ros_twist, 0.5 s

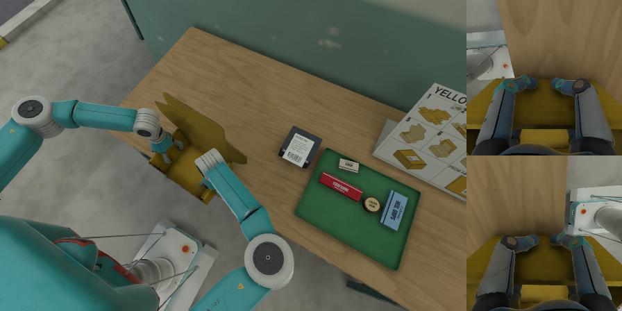R 485 -151 836, 0 1 -100, -66 75 1, 46, tips 0 -20 123, 20 0 123, 0 39 124, -38 0 124. L 507 86 835, 1 -1 -100, 76 66 0, 49, tips 0 23 123, 23 0 123, 0 -39 123, -41 0 124. Base. Camera 337 -332 1632, 32 22 -92, 49 -87 -4

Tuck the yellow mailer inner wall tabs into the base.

right_twist: {linear: {x: 0.000, y: -0.003, z: -0.001}, angular: {x: 0.00, y: 0.00, z: 0.00}}
right_gripper: {position: 0.041}
right_thumb: {thumb_x: 0.000, thumb_y: 0.007, thumb_z: -0.003}
right_index: {index_x: -0.019, index_y: 0.000, index_z: -0.004}
right_middle: {middle_x: 0.000, middle_y: -0.007, middle_z: -0.002}
right_ring: {ring_x: 0.008, ring_y: 0.000, ring_z: -0.004}
left_twist: {linear: {x: 0.000, y: 0.004, z: 0.001}, angular: {x: 0.00, y: 0.00, z: 0.00}}
left_gripper: {position: 0.038}
left_thumb: {thumb_x: 0.000, thumb_y: -0.014, thumb_z: -0.002}
left_index: {index_x: -0.005, index_y: 0.000, index_z: -0.002}
left_middle: {middle_x: 0.000, middle_y: 0.002, middle_z: -0.001}
left_ring: {ring_x: 0.003, ring_y: 0.000, ring_z: -0.001}
cmd_vel: {linear: {x: 0.000, y: 0.000}, angular: {z: 0.000}}
